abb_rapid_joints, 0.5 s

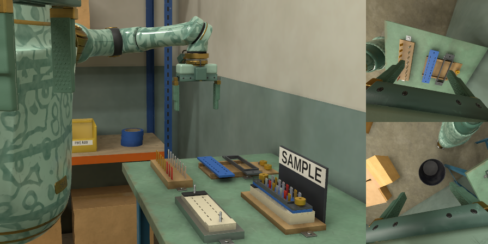R joints 19 136 -15 106 162 -94 29, 341 -482 337, 0 0 -100, 0 100 0, 110. L joints 71 88 -58 113 131 -117 -2, 379 460 182, 1 -1 -100, 91 40 0, 108. Torso joints 322. Base. Camera 528 -878 384, -14 97 -18, 99 14 1
T_ROB_R: MoveAbsJ [18.6,135.9,-15.4,106.2,162.0,-94.3,29.0], vmax, fine, tool0;
T_ROB_R: g_MoveTo 110.0;
T_ROB_L: MoveAbsJ [71.2,88.4,-57.6,112.8,131.2,-117.2,-2.5], vmax, fine, tool0;
T_ROB_L: g_MoveTo 107.6;
Set_torso [322.1];
Set_base [0.0,0.0,0.0];

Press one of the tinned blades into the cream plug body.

T_ROB_L: MoveAbsJ [61.4,99.2,-68.7,126.1,112.1,-89.3,-11.3], vmax, fine, tool0;
T_ROB_L: g_MoveTo 12.6;
